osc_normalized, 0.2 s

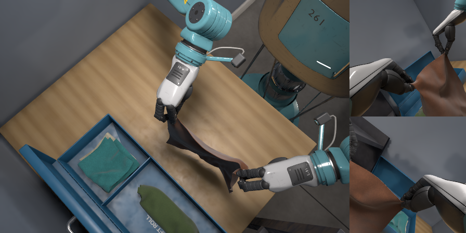R 550 -124 1149, 33 16 -93, 94 7 34, 0, tips 14 39 125, 23 47 125, 5 47 125. L 534 76 1149, 37 -40 -84, -81 30 -50, 0, tips 13 -41 125, 22 -50 126, 4 -50 126. Base. Camera 682 9 1773, -22 -20 -96, -69 72 1

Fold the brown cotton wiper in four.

[0.011, -0.011, -0.068, -0.004, 0.014, 0.022, 1.00, 0.000, 0.000, 0.000, 0.000, 0.000, 0.000, 0.000, 0.000, 0.000, 0.006, 0.008, -0.068, 0.028, -0.008, 0.047, 1.00, 0.000, 0.000, 0.000, 0.000, 0.000, 0.000, 0.000, 0.000, 0.000, 0.000, 0.000, 0.000]
